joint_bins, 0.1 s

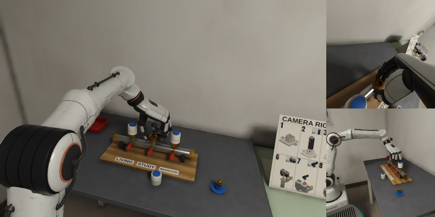R joints 5 15 80 -61 86 52, 674 -166 104, 1 0 -100, 29 -96 1, 31, tips 20 39 177, 34 92 178, 9 91 179, -14 57 94, -30 55 85. Torso joints 223. Base. Camera -55 -201 595, 90 0 -44, 4 -100 8

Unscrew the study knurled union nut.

128 128 128 128 128 128 28 129 139 125 127 124 126 128 124 126 128 128 127 128 128 126 128 128 128 128
